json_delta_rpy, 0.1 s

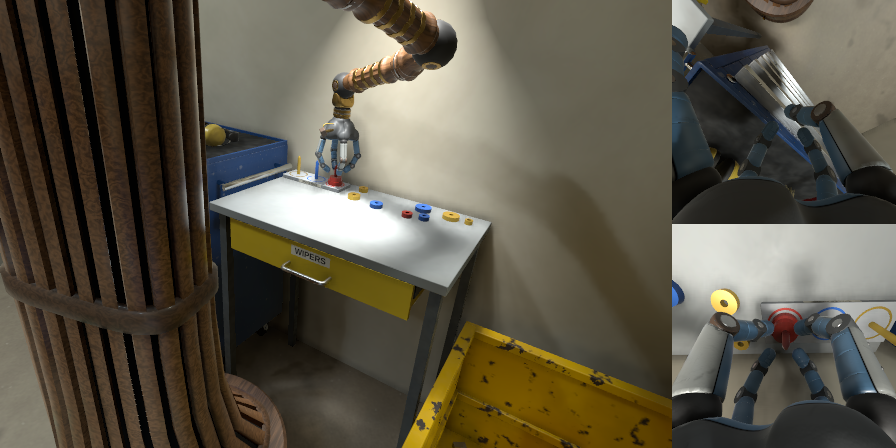R 714 -184 936, 0 0 -100, 87 50 0, 45, tips 0 -33 177, 33 0 177, 0 32 177, -32 0 177. L 398 339 1033, 0 0 -100, -99 14 0, 20, tips 0 14 179, 140 0 161, 0 -26 179, -45 0 179. Base. Camera -623 -560 1342, 88 24 -41, 30 -95 8

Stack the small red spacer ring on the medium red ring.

{"right": {"position": {"x": -3.5, "y": -5.1, "z": 11.4}, "grip": 0.27}}
